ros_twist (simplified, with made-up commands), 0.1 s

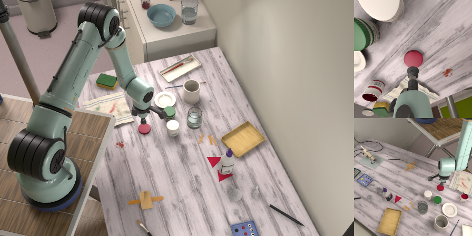R 410 383 51, 0 0 -100, 0 -100 0, 40. Camera 718 -503 1403, -11 57 -82, 98 21 2

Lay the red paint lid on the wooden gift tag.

twist: {linear: {x: -0.002, y: 0.002, z: -0.006}, angular: {x: 0.00, y: -0.03, z: 0.00}}
gripper: {position: 0.040}
